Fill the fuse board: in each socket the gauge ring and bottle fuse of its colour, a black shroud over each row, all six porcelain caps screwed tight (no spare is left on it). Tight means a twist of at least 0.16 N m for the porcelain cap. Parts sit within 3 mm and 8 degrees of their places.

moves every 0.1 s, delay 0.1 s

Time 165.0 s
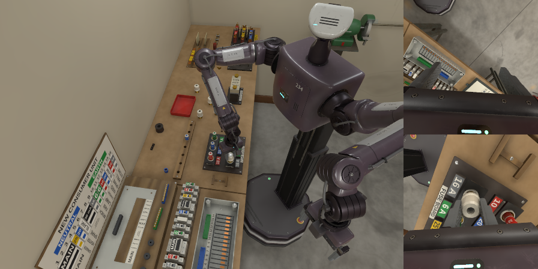C551 R522796455500600500408500460033e495681507 L569698317500600500543500410110e631621362

R501500501500551500500
R501500501500554500500
R501500501499555500500
R501500501499555500500
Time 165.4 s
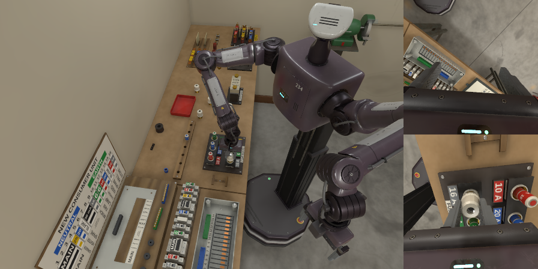C551 R522796455500600500408500540033e495689513 L569698317500600500543500409110e631621362

R501500501500555500500e502512507
R501500501500555500500
R501500501500555500500
R501500501500555500500
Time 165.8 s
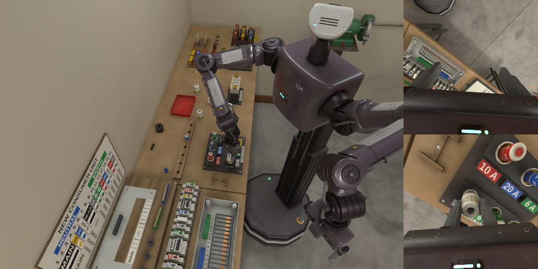C551 R522796455500600500458500591033e496693516 L569699317500600500543500410110e631621362

R501500501500555500500e503510505
R501500501500555500500
R501500501500555500500
R501500501500555500500
